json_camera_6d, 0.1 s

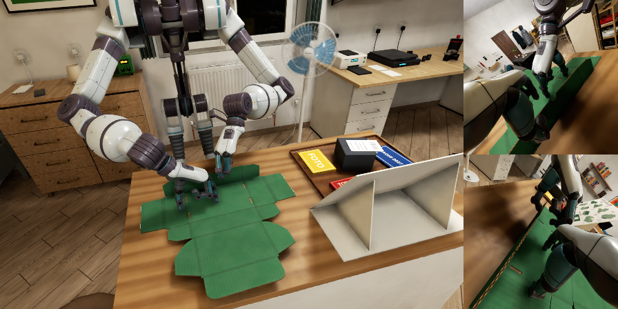R -111 159 859, 10 90 43, 97 -19 18, 65, tips 21 0 154, 21 116 155, 9 54 93. L -22 69 907, 1 92 40, 22 -39 89, 26, tips 23 -27 132, 25 -91 135, 9 -54 93. Base. Camera 640, -5 -82 -57
{"right": {"position": [-0.111, 0.159, 0.859], "rotation": [-0.243, -0.400, 0.884, 0.965, -0.190, 0.179], "gripper": 0.065, "thumb": [0.021, 0.000, 0.154], "index": [0.021, 0.116, 0.155], "middle": [0.009, 0.054, 0.093]}, "left": {"position": [-0.022, 0.069, 0.907], "rotation": [-0.976, -0.079, 0.201, 0.216, -0.393, 0.894], "gripper": 0.026, "thumb": [0.023, -0.027, 0.132], "index": [0.025, -0.091, 0.135], "middle": [0.009, -0.054, 0.093]}, "base": [0.000, 0.000, 0.000]}

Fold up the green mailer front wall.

{"right": {"position": [-0.112, 0.175, 0.870], "rotation": [-0.245, -0.410, 0.878, 0.965, -0.191, 0.180], "gripper": 0.067, "thumb": [0.027, 0.000, 0.154], "index": [0.024, 0.120, 0.154], "middle": [0.009, 0.054, 0.093]}, "left": {"position": [-0.026, 0.044, 0.898], "rotation": [-0.977, -0.083, 0.198, 0.214, -0.376, 0.901], "gripper": 0.027, "thumb": [0.022, -0.026, 0.133], "index": [0.025, -0.091, 0.135], "middle": [0.009, -0.055, 0.093]}, "base": [0.000, 0.000, 0.000]}
